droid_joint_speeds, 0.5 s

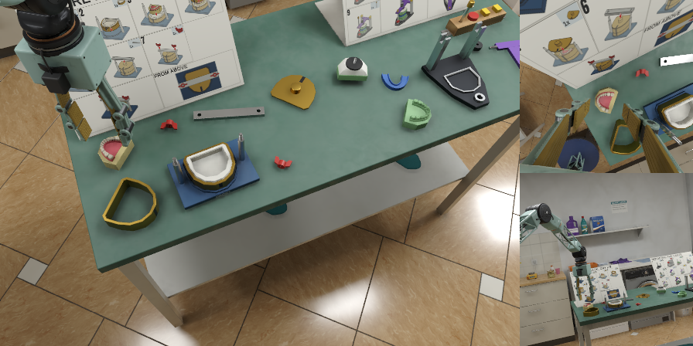R joints -47 58 74 -4 52 -5, 671 668 92, -1 -10 -100, 83 -56 5, 82. Torso joints 227. Camera 756 63 832, 21 45 -87, 91 -41 1

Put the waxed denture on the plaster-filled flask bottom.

[0.02, -0.03, 0.11, 0.09, -0.18, 0.19, 0.53, 0.000]
